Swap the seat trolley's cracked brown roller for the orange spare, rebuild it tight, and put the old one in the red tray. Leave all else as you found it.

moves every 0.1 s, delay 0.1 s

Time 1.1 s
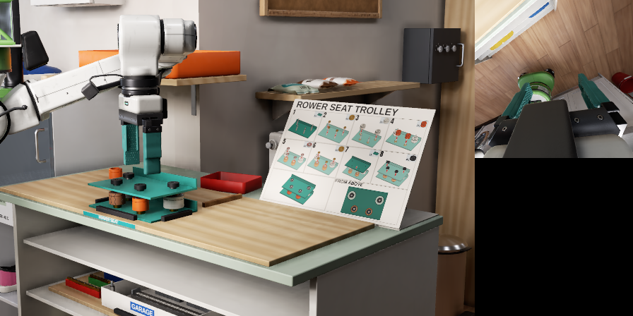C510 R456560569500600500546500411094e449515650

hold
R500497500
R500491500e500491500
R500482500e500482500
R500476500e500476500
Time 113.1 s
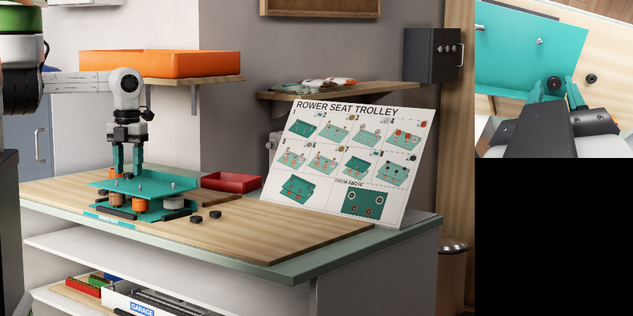C510 R430590707500600500406500535044e351530683

R500505500
hold
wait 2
R500499499500500500496
hold
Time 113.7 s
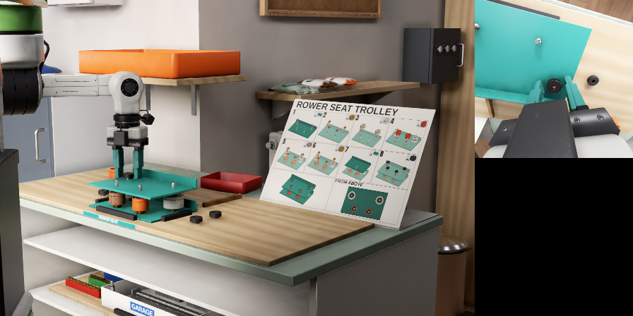C510 R430592707500600500406500534044e351532682

R499499500500500500492
hold
hold
hold
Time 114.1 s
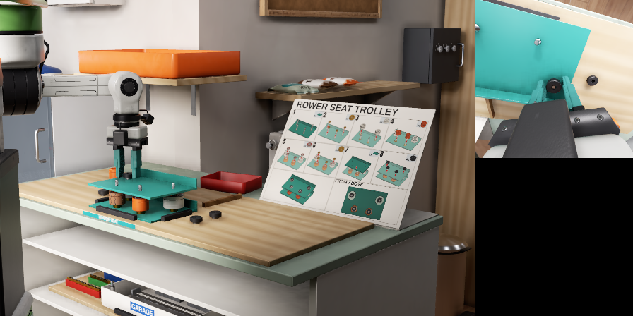C510 R429592707500600500406500534036e351532682

R500500499501500500479
hold
R500500500500500500500
hold
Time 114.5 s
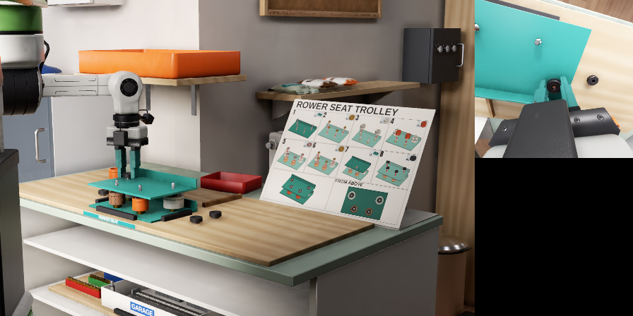C510 R429592707500600500406500534027e351532682

R500499500500487500500e499496500
R500499500500465500500
R500499500500447500500
R500499500500441500500e501504500
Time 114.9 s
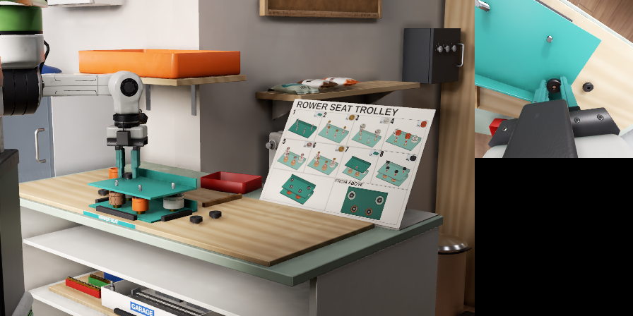C510 R429592707500600500400500503027e351531682

R500499500500440500500
R499499500500440500500e498502499
R499499500500440500500
R499499500500441500500
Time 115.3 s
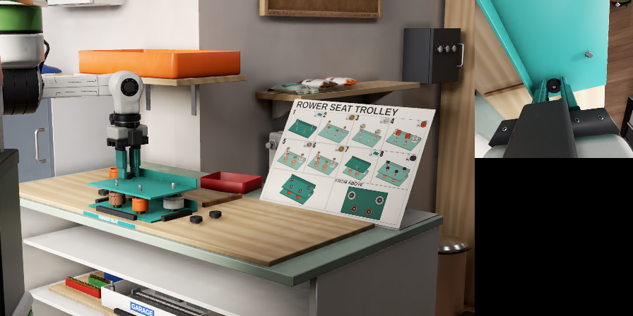C510 R430592707500600500433500426027e351533682

R499499500500441500500e498503499
R499499499500440500500
R499499499500440500500
R499499499500440500500e500507499
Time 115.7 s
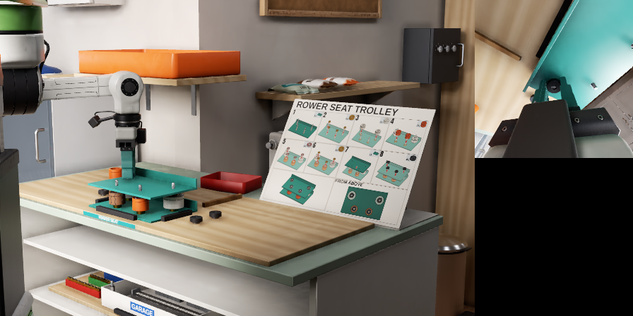C510 R430592707500600500512500401027e351535682

R499499499500440500500e499504499
R499499499500440500500
R499499499500441500500e500506499
R499499499500441500500
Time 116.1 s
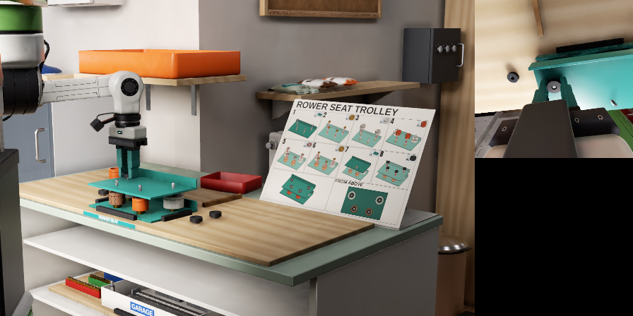C510 R430592707500600500577500436027e351538682

R499499499500440500500e500506499
R499499499500440500500
R500499499500440500500e500506499
R500499499500441500500
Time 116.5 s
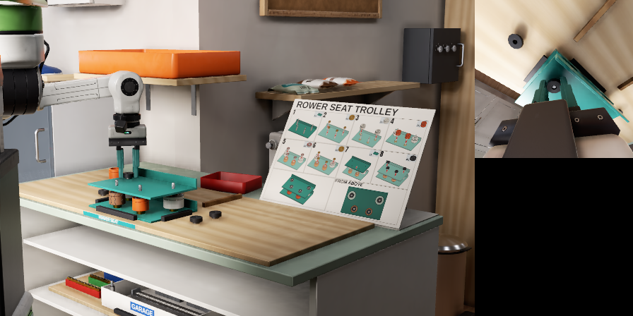C510 R429592707500600500599500516027e351541682

R500499499500441500500
R500499499500440500500e500509498
R500499499500440500500
R500499499500440500500e501509498
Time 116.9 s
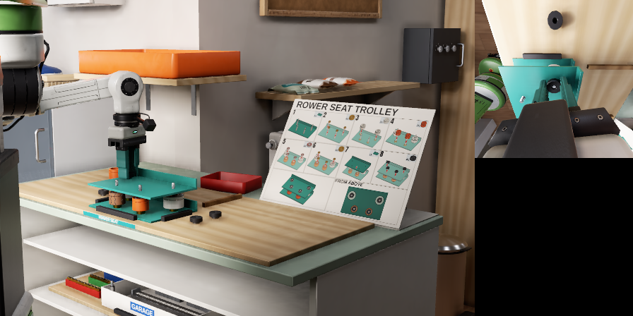C510 R429592707500600500543500590027e352544681

R500499499500453500510
R500499499500476500508
hold
hold
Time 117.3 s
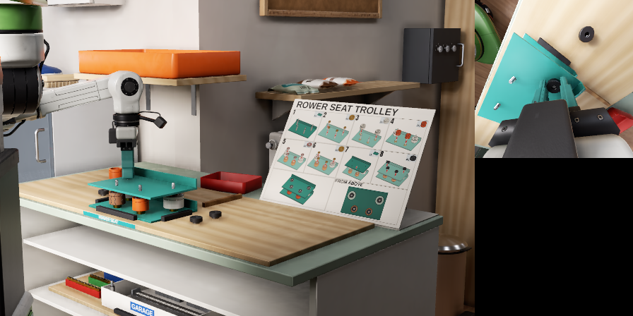C510 R429592707500600500491500600027e353547680

hold
hold
R500500500500513500500
R500500500500535500500e497493501
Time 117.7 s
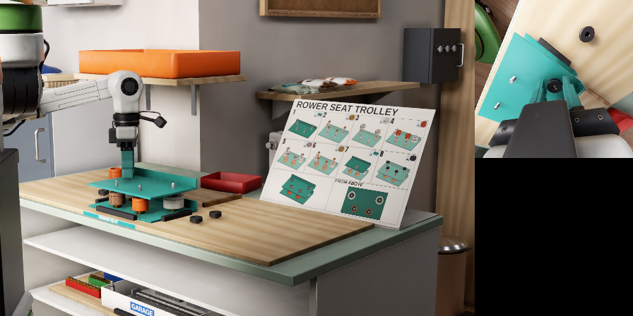C510 R429592707500600500493500600035e353547680

R500500500500552500500
R500499500500558500500e498489502
R500500500500559500500
R500499500500559500500e498491501
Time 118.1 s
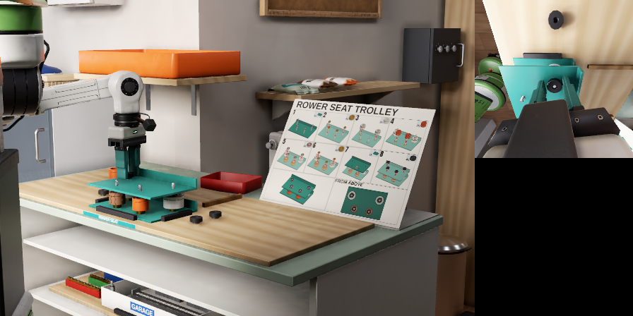C510 R429592707500600500561500579035e352544681

R500500500500558500500
R500500500500558500500e498490501
R500500500500559500500
R500499500500559500500
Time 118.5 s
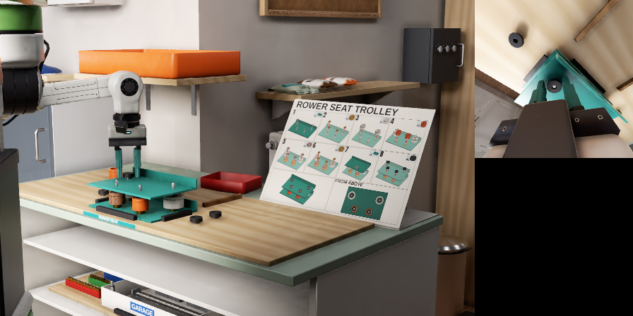C510 R429592707500600500598500518035e351541681

R500499500500559500500e499492501
R500499500500559500500
R500500499500558500500e500493501
R500500499500558500500
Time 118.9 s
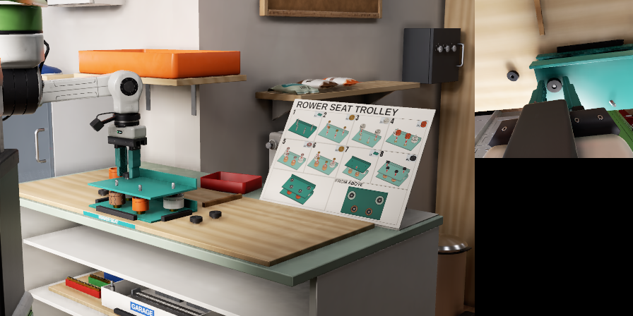C510 R429592707500600500571500430035e351538682

R500499500500559500500e500492501
R500499500500559500500
R500500500500559500500
R500500500500559500500e501494501
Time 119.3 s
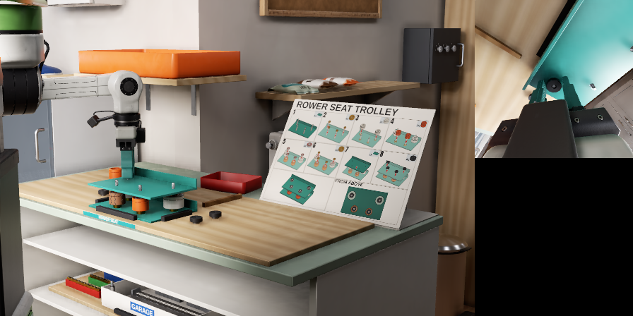C510 R429592707500600500505500400035e351535682

R500500500500558500500
R500499500500558500500
R500500499500559500500e499496500
R500500500500559500500
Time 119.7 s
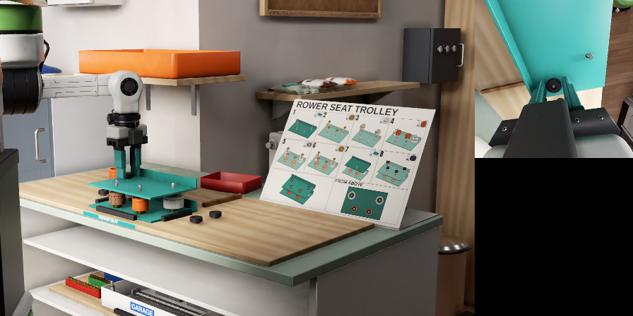C510 R429592707500600500422500437035e351534682

R500499500500559500500e501494501
R500500500500559500500
R500499499500559499500e499494500
R500499500500558499500
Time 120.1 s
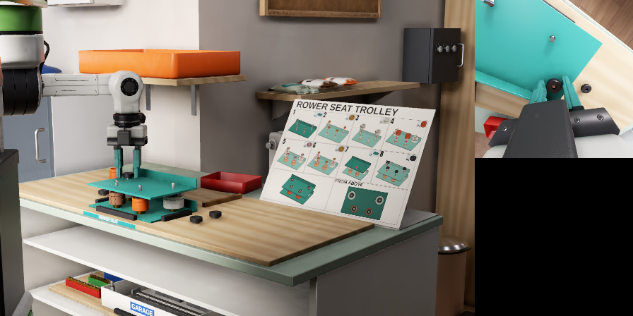C510 R429592707500600500402500518035e351531682

R500499500500546500480
R500500500500524500500
hold
hold
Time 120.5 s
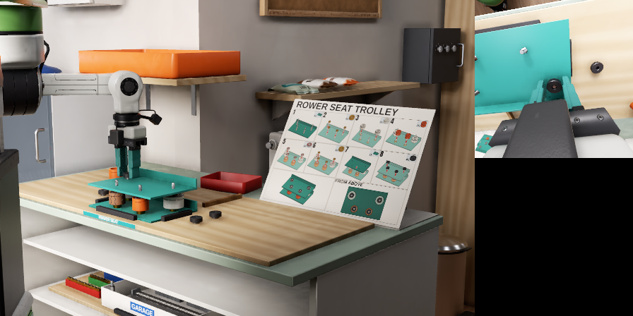C510 R429592707500600500424500565031e351531682

hold
hold
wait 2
R500500500500476500500
R500500500500453500500e501502500
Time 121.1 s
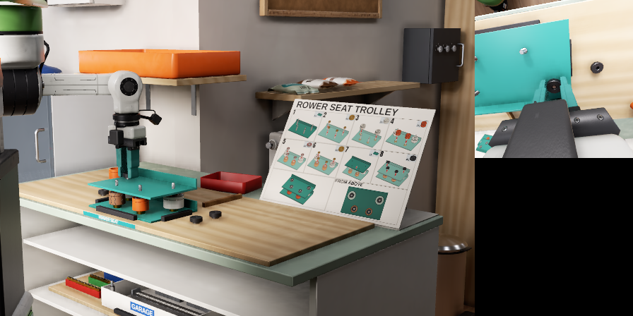C510 R429592707500600500422500562027e350531682

R500500500500442500500
R500500500500441500500e500500500
R500500500500441500500
R500500500500442500500
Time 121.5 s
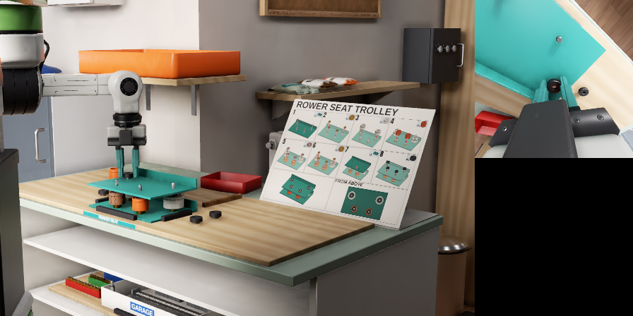C510 R430592707500600500401500485027e350532682

R499500500500441500500e499504499
R499499500500441500500
R499500500500441500500
R499499500500441500500e501504500
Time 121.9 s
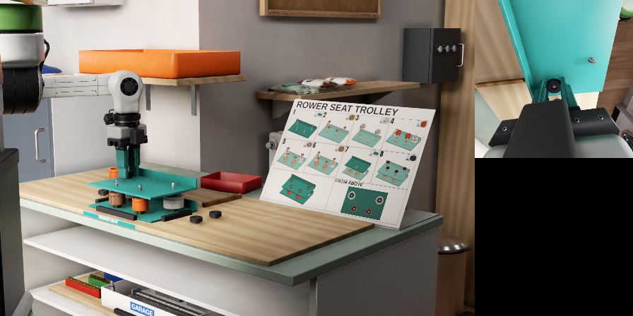C510 R430592707500600500445500416027e351533682

R499499500500441500500
R499499500500441500500e501503500
R499499499500441500500
R499499499500442500500e499504499
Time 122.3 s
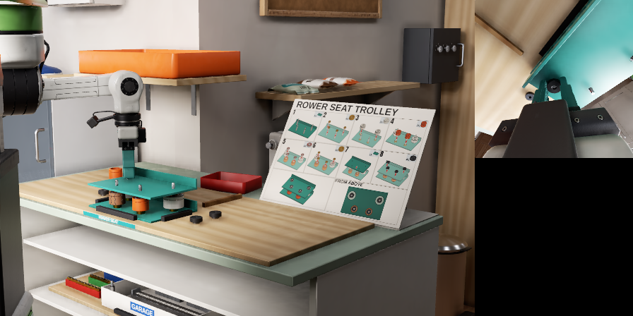C510 R430592707500600500527500404027e351535682

R499499499500442500500
R499499499500441500500e499504499
R499499499499441500500
R499499499499441500500
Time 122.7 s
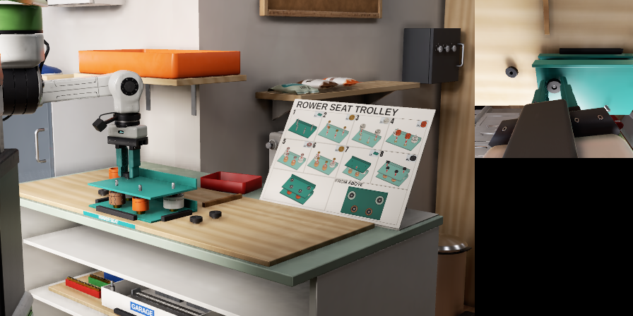C510 R430592707500600500590500456027e351538682

R499499498500441500500e500507499
R499499498500441500500
R500499498500442500500e500506499
R500499498500442500500
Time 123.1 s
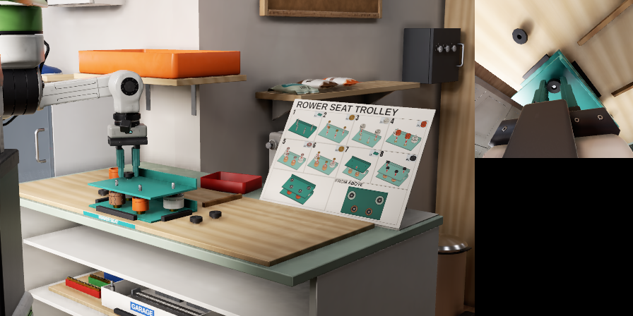C510 R429592707500600500592500538027e351541682

R500499499500441499500e500508498
R500499499500441499500
R500499499500441499500e500509498
R500499499500445499510
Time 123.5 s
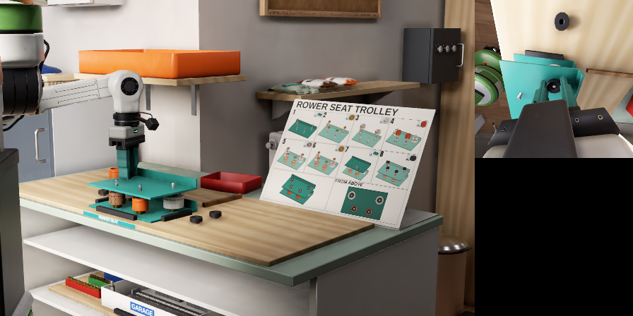C510 R429592707500600500533500595027e352544681

R501499499500465500508
hold
R501499499500498499500
hold
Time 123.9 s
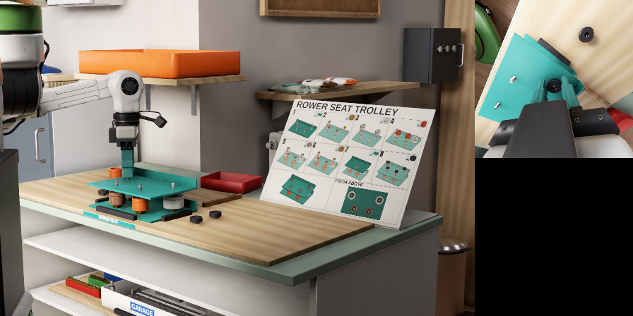C510 R429591707500600500491500600036e353547681

R500500500
R500500500500504500500
R500500500500523500500e499494501
R500500500500545500500
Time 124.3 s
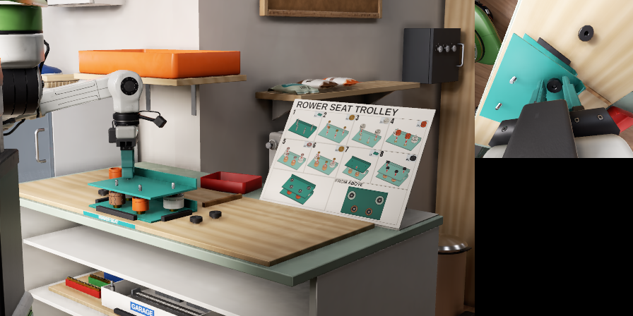C510 R429592707500600500497500600035e352547680

R500500500500556500500e498488502
R499500500500558500500
R500499500500559500500
R500499500500559500500e498491501
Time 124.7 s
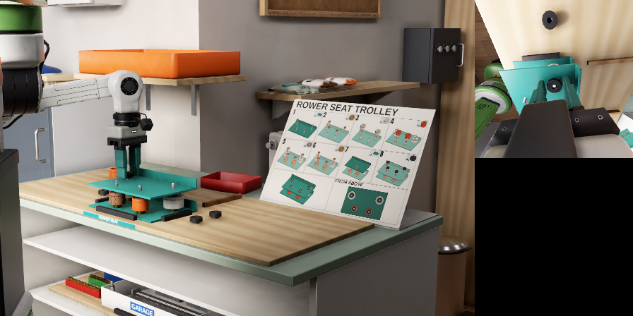C510 R429592707500600500569500573035e352543681

R500499500500559500500
R500499500500559500500
R500500499500559500500e499492501
R500500500500558500500
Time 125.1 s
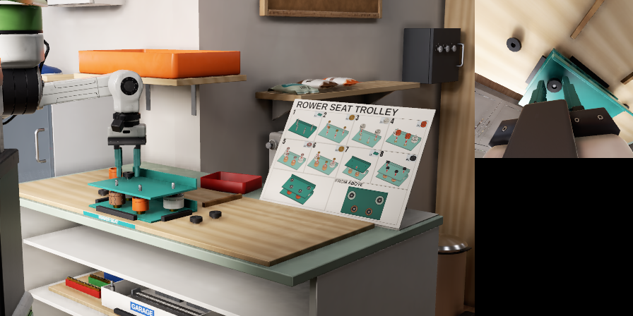C510 R429591707500600500600500507035e351540682

R500500500500558500500e499491501
R500500500500559500500
R500499500500559500500
R500499500500559500500e498494500
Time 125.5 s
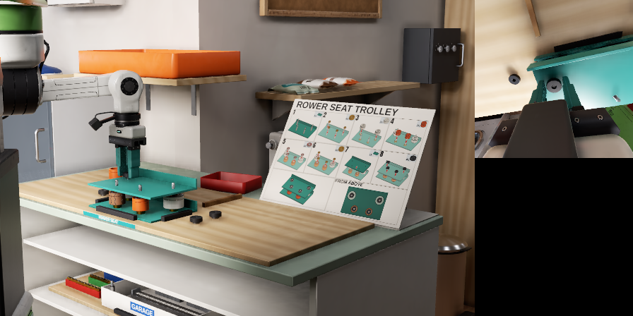C510 R429592707500600500563500423035e351537682

R500500500500559500500
R500500499500558500500
R500500499500558500500e498494500
R500499500500559500500
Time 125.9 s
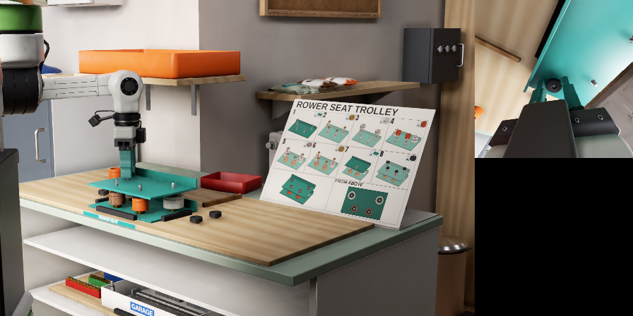C510 R429592707500600500495500400035e351535682

R500499500500559500500
R500500500500559500500e499496500
R500500500500559500500
R500499500500558500500e499495500
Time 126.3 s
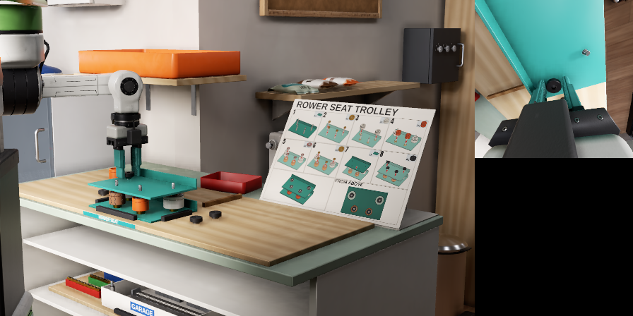C510 R429592707500600500415500447035e351533682

R501500500500558500500
R500499500500559500500e499496500
R500500500500559500500
R500499500500555500480e499496500
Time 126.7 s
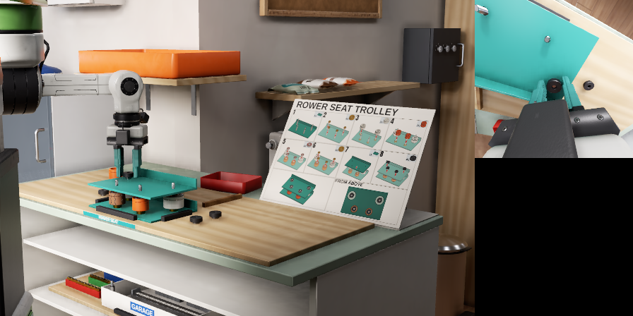C510 R429592707500600500404500528035e351531682

R500500499500535500500
R500499499500514500500
R500500500
hold
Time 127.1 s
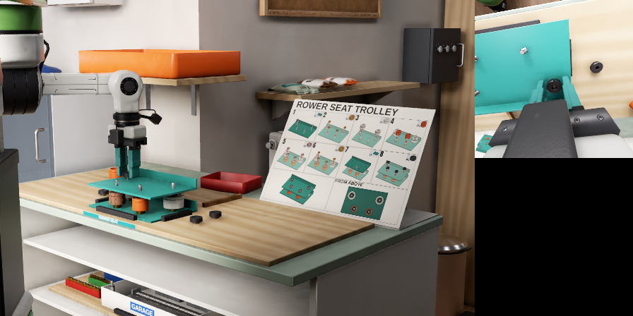C510 R429591707500600500424500565030e351530682

hold
hold
R500500500
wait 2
R500500500500476500500
R500500500500453500500e500501500
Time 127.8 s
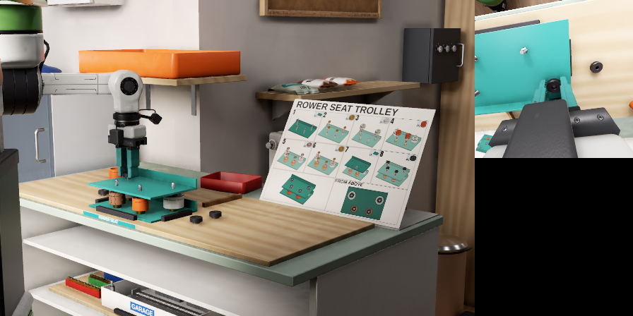C510 R429592707500600500422500562027e351530682

R500500500500442500500
R500500500500441500500e500501500
R500500500500441500500
R500500500500441500500
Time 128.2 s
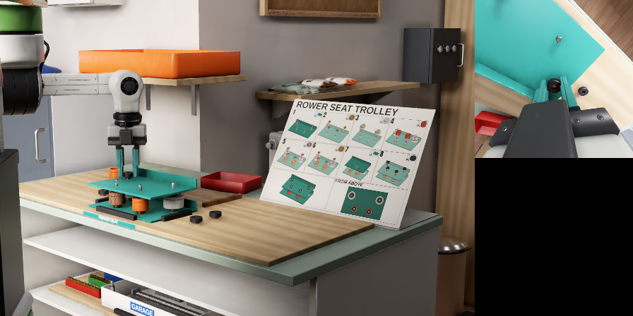C510 R429591707500600500401500485027e351531682

R500500500500441500500e498503499
R499500500500442500500
R499500500500442500500
R499500500500441500500e499505499
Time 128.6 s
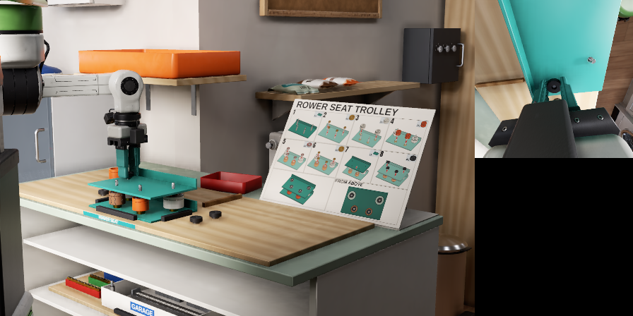C510 R430591707500600500445500416027e351533682

R499500500500441500500
R499500500500441500500e498502499
R499500499500441500500
R499500499500441500500
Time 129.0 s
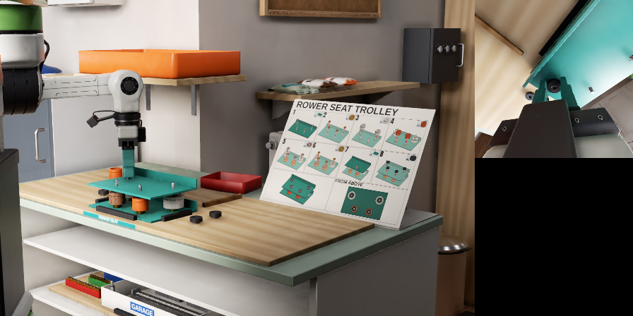C510 R430591707500600500516500401027e351535682

R499500499500441500500
R499500499500441501500e499505499
R499500499500442501500
R499500499500442500500e499504499
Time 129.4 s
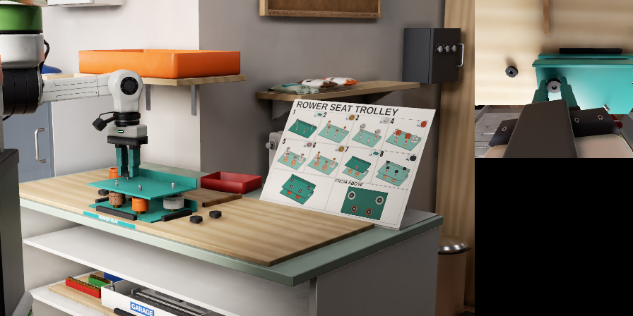C510 R430591707500600500590500456027e351537682

R499500499500441500500
R499500499500441500500
R500500498500441500500e501507499
R500500499499441500500
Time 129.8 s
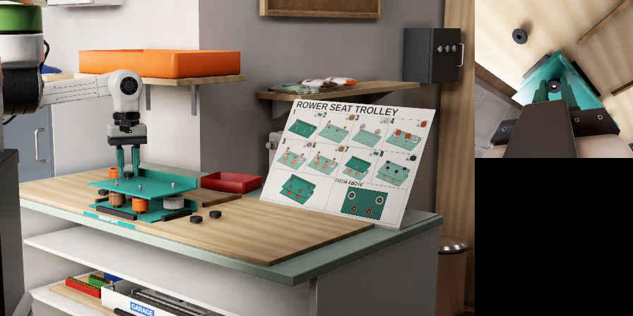C510 R429591707500600501592500538027e351540681

R500500499499442500500e501507499
R500500499500442500500
R500500499500441500500e502509499
R500500499500445500510
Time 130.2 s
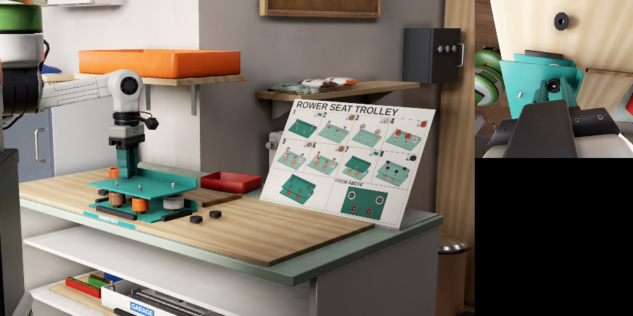C510 R429591707500600500533500594027e352543681

R500500499500465500508
R500500499500486500500
hold
R501499500500504500500
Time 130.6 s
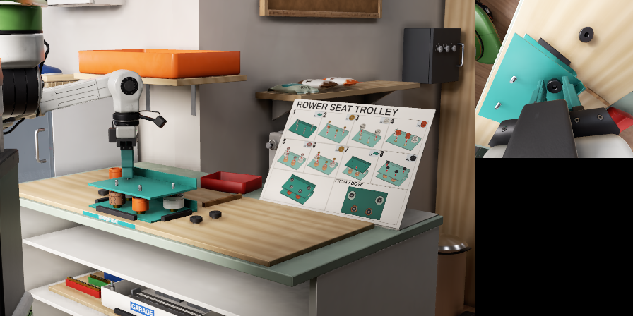C510 R429591707500600500491500600035e352546681

R501499500500524500500e498493501
R500499500500545500500
R499500500500556500500
R500500500499558500500e498491501
